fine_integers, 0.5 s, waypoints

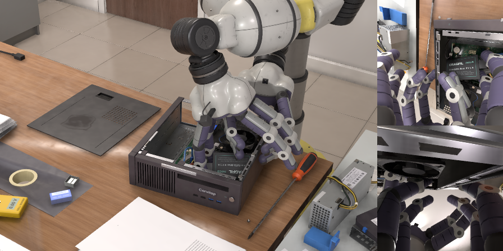R 896 361 103, 79 35 -50, -43 90 -5, 35, tips 29 -32 234, 29 29 234, -29 32 234, -29 -32 234. L 927 368 91, -15 40 -90, 22 -88 -43, 202, tips 30 116 234, 29 -115 234, -29 -115 235, -29 116 234. Camera 1924 925 930, -67 -50 -55, -61 79 2
89602,36098,10255,-4874,20456,2168,3527,2949,-3163,23438,2948,2925,23368,-2948,3192,23441,-2948,-3150,23399,92669,36826,9119,-26836,-3461,1418,20170,2963,11624,23417,2948,-11515,23448,-2948,-11496,23476,-2948,11625,23400

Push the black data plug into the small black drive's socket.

89596,36128,10358,-4887,20434,2122,3611,2977,-3208,23511,2948,2940,23309,-2948,3239,23420,-2948,-3193,23411,92825,36641,9156,-27107,-3393,1425,20135,2967,11560,23514,2948,-11512,23452,-2948,-11530,23425,-2948,11280,23600
